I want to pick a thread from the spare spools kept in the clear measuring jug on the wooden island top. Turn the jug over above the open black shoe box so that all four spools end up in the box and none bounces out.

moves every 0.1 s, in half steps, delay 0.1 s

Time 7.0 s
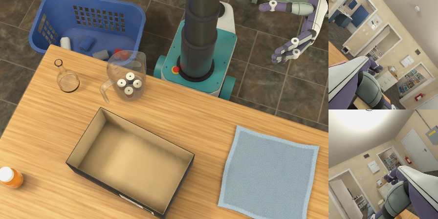C568 R435702413518512402407470479093t515490622i521603619m504605623r487605619l472601598e467756526 L554687370402503483483499599093t515510622i521397619m504395623r487394619l472399598e631737457

hold
R500504500e510508494 L500504500
R500516500e526524485 L500516500e496520500
R500530500e536540481 L500532500e492538500
R500544500e538548483 L500544500e492546504
R500550500e536548489 L500550500e494548506
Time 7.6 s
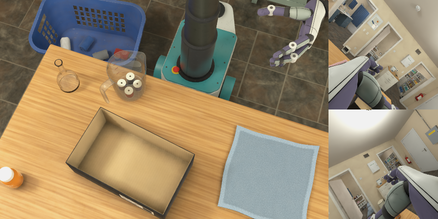C568 R435708413518512402407470479093t515490622i521603619m504605623r487605619l472601598e472761524 L554692370402503483483499599093t515510622i521397619m504395623r487394619l472399598e630741458

R500548502e528544491 L500546502e496546504
R500540502e520544490 L500540502e496544500
R500538500e516544488 L500538500e498542498
R500538500e516544488 L500538500e498542498
R500540500e518544488 L500540500e498544500
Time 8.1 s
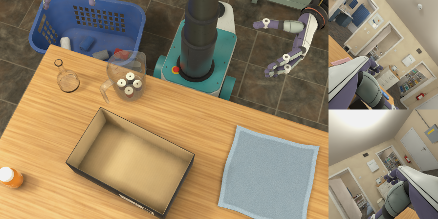C568 R435720413518512402407470479093t515490622i521603619m504605623r487605619l472601598e479774521 L554704370402503483483499599093t515510622i521397619m504395623r487394619l472399598e629754458

R500538502e518542486 L500536502e496542498
R500528502e514542480 L500526502e498540492
R500512500e511528478 L500512502e498524490
Re508510486 L500502500
hold
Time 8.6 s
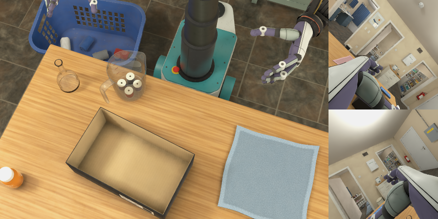C568 R435727413518512402407470479093t515490622i521603619m504605623r487605619l472601598e483785516 L554711370402503483483499599093t515510622i521397619m504395623r487394619l472399598e629764457

R500500502
hold
hold
Lt500503500i500496499m500499500
Lt500511497i500489494m500492496r500496498l500499499
Lt500520492i500481489m500487492r500491495l499494496
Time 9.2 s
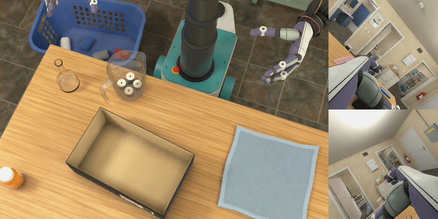C568 R436727413518512402407470479093t515490622i521603619m504605623r487605619l472601598e483785516 L554712370402503483483499599093t515512622i521395618m504395623r487394619l472398598e628764457

Lt500522486i500480485m500480486r500479486l498485488
Lt502517486i500484486m500482486r500477482l497481481
Lt499508491i500491490r500483486
Lt500503496i500495494m500492493r500493493l499493491
Lt499501498i500498497m500496496r500497497l499496495
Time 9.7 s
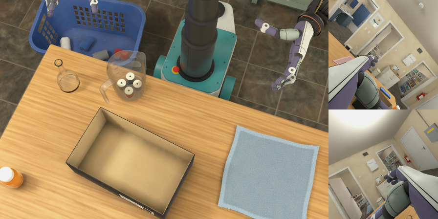C568 R436727413519512403407470478093t515490622i521603619m504605623r487605619l472601598e483785516 L554711370402503483483499598093t515536607i521371601m504371606r487369601l469379580e629764457

hold
L482510502500500498500r500499499
L462524503502498496500
L440540503502498492500
L422552508502496488500
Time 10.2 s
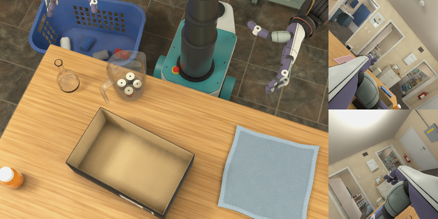C568 R435727413518512402407470479093t515490622i521603619m504605623r487605619l472601598e483785516 L548715370402506482482499598093t515537605i521369599m504368603r487367599l468376577e626766456

L414554516504496486500
L413552522504496486500
L413552526504494486500
L413552530506494484500
L415550536506494482500
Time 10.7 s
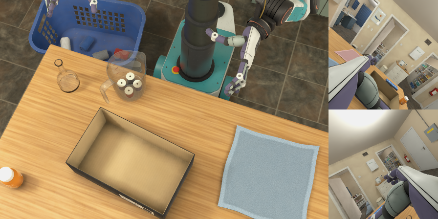C568 R436727413518512402407470479093t515490622i521603619m504605623r487605619l472601598e483785516 L525731376404519478477498597093t515537605i521369599m504368603r487367599l468376577e607776457

L417550540506494480500
L419552546505494478500e434518522
L421552552505494478500e462506503
L427554554507492476500e474502493
L435558556507492472500e474498485
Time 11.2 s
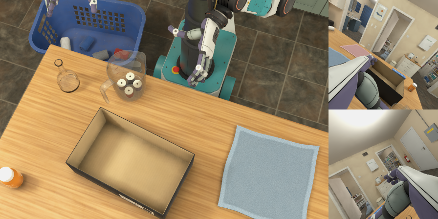C568 R435727413518512402407470479093t515490622i521603619m504605623r487605619l472601598e483785516 L502746388412539474471498596093t515537605i521369599m504368603r487367599l468376577e588782462

L443564555509492470500e479494470
L453570551509490468500e485492458
R502498502 L469568535505492474500e489494474
L480558514504496486500e496500498
L490536504504500494500
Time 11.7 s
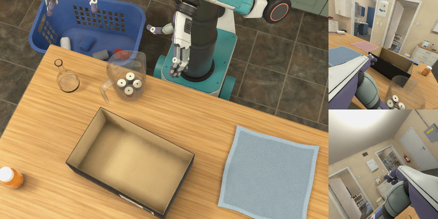C568 R435727413518512402407470479093t515490622i521603619m504605623r487605619l472601598e484785516 L490765400427561470462501593093t515537605i521369599m504368603r487367599l468376577e583781455

L498512502
hold
L500498500500500500500
hold
L498500502
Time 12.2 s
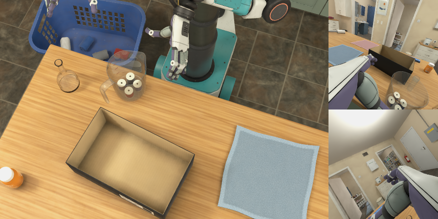C568 R435727413519512403407470479093t515490622i521603619m504605623r487605619l472601598e483785516 L489768400428563471462500593093t515537605i521369599m504368603r487367599l468376577e583781456

L484506498e494496486
L466514491e485490468
L448522483e469490469
L438528481e456494481
L444526483
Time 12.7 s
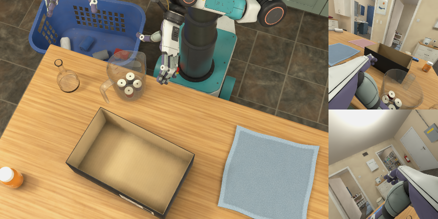C568 R435727413518512402407470479093t515490622i521603619m504605623r487605619l472601598e483784516 L480772398428563471462500593093t515537605i521369599m504368603r487367599l468376577e579780451

L456522485
L468518487
L476512491
L486506494
hold
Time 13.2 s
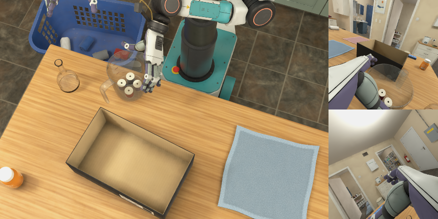C568 R435727413518512402407470479093t515490622i521603619m504605623r487605619l472601598e483784516 L470777394428563471463500593093t515537605i521369599m504368603r487367599l468376577e570779450

hold
Lt500499500i500501501m500502501r500502502l501501501
L502500502t500496502i500505504m500505504r500505505l502503505
Lt500499500i500505505m500505505r500506505
Lt500501499i500505504m500505504r500506505l501502503
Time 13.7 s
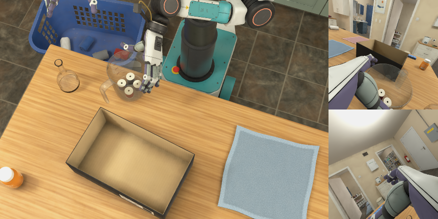C568 R435727413519512403407470478093t515490622i521603619m504605623r487605619l472601598e483784516 L470777394428563471462500593093t515535606i521372601m504371605r487370603l469378579e569779450

L500500500i500504504m500505504r500506505l501503504
Li500505504m500505504r500505504l501504505
Li500504504m500504504r500505504l501504505
Li500505504m500504504r500505504l501505505
Li500505504m500505504r500505504l501505505
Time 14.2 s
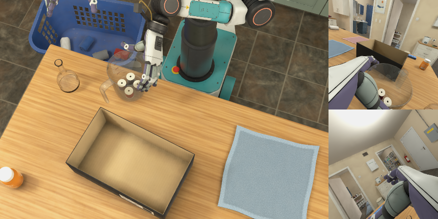C568 R435727413518512402407470479093t515490622i521603619m504605623r487605619l472601598e483784516 L470777394428563471463500593093t514536605i521379607m504378612r487379609l470383586e569779450

Li500506504m500505504r500505504l501504504
R502500500 Li500505504m500505504r500506504l501503503
Li500500499m500505504r500506504l500504504
Lm500506504r500506504l500504504
L498500500m500506504r500506503l500504504
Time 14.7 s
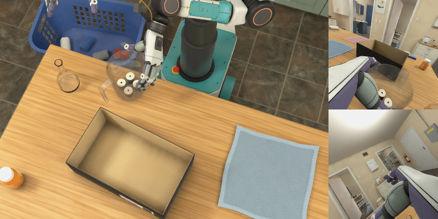C568 R436727413518512402407470479093t515490622i521603619m504605623r487605619l472601598e484784516 L470777394428563471463500593093t514536605i521383611m504385618r488387615l471390592e569779450

Lm500506504r500507503l500504503
Li500498499m500506503r500507502l500505503
Lt500498501m500503500r500498499l500501501
Lt500490507i500504502m500505500
Lt501482512i499509504m500508501
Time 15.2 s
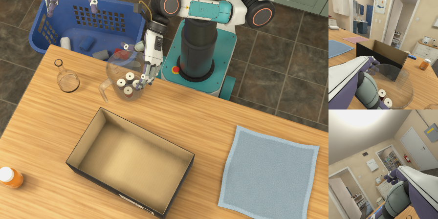C568 R436728413518512402407470479093t515490622i521603619m504605623r487605619l472601598e484784516 L470777394428563471463500593093t514536606i521381609m504391621r488393618l471395596e569779450

Lt501479513i499512505m500511502
Lt500484507m500513502
Lt500484505i500514506m500519502r500503502l500504502
L500500502t500485506i500515507m500521502r500507502l500506504
Lt500485506i500514506m500521501r500509502l500507504
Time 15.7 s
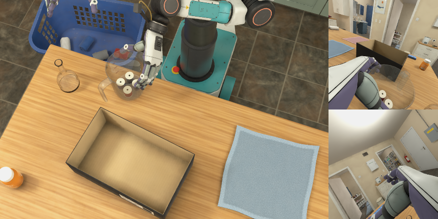C568 R436728413518512402407470479093t515490622i521603619m504605623r487605619l472601598e484784516 L470777394428562470462500593093t515519617i521392614m504396622r488391618l471396597e569779450

Lt498481506i500516506m500521501r500509501l501506504
R500498502 L500500504t498481505i500515505
L500486504
R500500500 L500468500
R500500498 L502442492t497484503i500517504m500522500r500504501e483488476
